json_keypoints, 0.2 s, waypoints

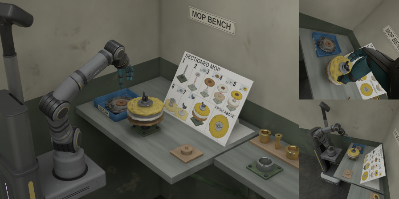R 344 -20 266, 1 0 -100, 86 50 1, 59, tips 13 3 104, 18 76 105, 3 75 105. Base. Camera -678 -1549 1180, 53 70 -48, 79 -61 -2
{"arm": {"points": [342.5, -19.9, 386.1, 309.5, -40.2, 265.7, 378.0, -0.1, 266.4], "thumb": [12.6, 3.5, 104.4], "index": [17.8, 75.5, 104.9], "middle": [3.4, 75.3, 105.3]}, "base": [0.0, 0.0, 0.000]}

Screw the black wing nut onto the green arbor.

{"arm": {"points": [327.2, -25.2, 389.0, 292.7, -45.6, 269.1, 361.2, -5.5, 268.9], "thumb": [12.8, 3.1, 104.4], "index": [17.8, 75.7, 104.9], "middle": [3.5, 75.3, 104.8]}, "base": [0.2, 0.9, 0.001]}
